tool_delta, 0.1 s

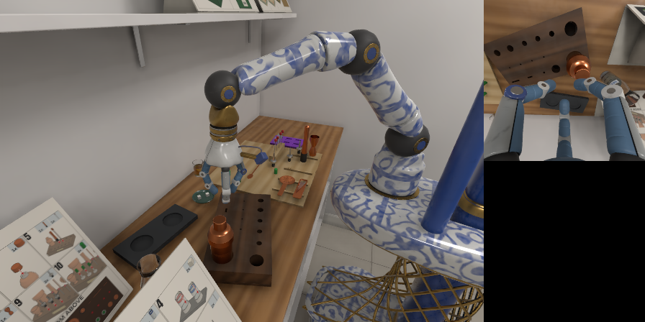R -48 381 519, -3 100 0, -78 -3 -62, 34, tips 0 -24 146, 23 13 145, -22 13 146. Base. Camera 616, -1 49 87, 100 1 0

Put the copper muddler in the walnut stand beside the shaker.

R471458478501501505504t500498500i501501500m499500500 B500500500
